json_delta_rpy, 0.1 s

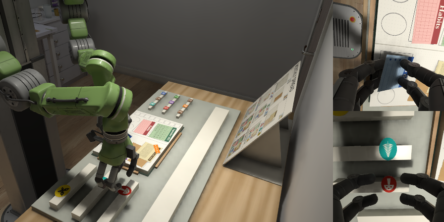R 527 -202 70, 0 0 -100, -1 100 0, 36, tips 19 -26 131, 18 26 130, -18 26 130, -18 -26 131. L 381 -5 53, 14 1 -99, 98 12 14, 22, tips 19 27 147, 18 -11 144, -18 -15 146, -18 25 149. Base. Camera 868 -663 657, -35 77 -53, 90 43 5

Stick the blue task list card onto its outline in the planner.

{"right": {"grip": 0.29}, "left": {"position": {"x": -0.3, "y": 0.0, "z": -1.0}, "rotation": {"roll": 0.0, "pitch": 1.0, "yaw": -0.5}}}
